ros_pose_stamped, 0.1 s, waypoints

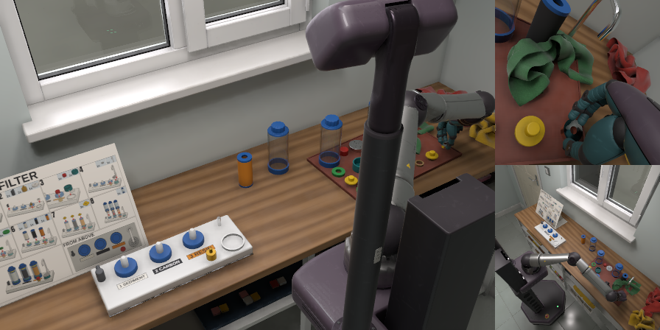R 435 -617 852, 0 0 -100, 92 -39 0, 24, tips 15 26 124, 24 66 125, 6 66 125, -10 41 58, -22 42 52. Base. Camera -507 595 1868, 70 -37 -61, -49 -87 -4
pose: {position: {x: 0.4346, y: -0.6173, z: 0.8524}, orientation: {x: 0.833, y: 0.554, z: 0.003, w: 0.000}}
gripper: {position: 0.0245}
thumb: {thumb_x: 0.0149, thumb_y: 0.0263, thumb_z: 0.1243}
index: {index_x: 0.0236, index_y: 0.0657, index_z: 0.1253}
middle: {middle_x: 0.0063, middle_y: 0.0659, middle_z: 0.1249}
ring: {ring_x: -0.0095, ring_y: 0.0411, ring_z: 0.0575}
little: {little_x: -0.0216, little_y: 0.0417, little_z: 0.0520}
base: {forward: 0.0000, left: 0.0000, turn_left: 0.000}

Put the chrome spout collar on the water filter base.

pose: {position: {x: 0.4349, y: -0.6013, z: 0.8831}, orientation: {x: 0.833, y: 0.553, z: -0.002, w: -0.003}}
gripper: {position: 0.0100}
thumb: {thumb_x: 0.0157, thumb_y: 0.0373, thumb_z: 0.1218}
index: {index_x: 0.0228, index_y: 0.0603, index_z: 0.1240}
middle: {middle_x: 0.0062, middle_y: 0.0601, middle_z: 0.1230}
ring: {ring_x: -0.0097, ring_y: 0.0403, ring_z: 0.0585}
little: {little_x: -0.0214, little_y: 0.0418, little_z: 0.0518}
base: {forward: -0.0001, left: -0.0001, turn_left: 0.000}
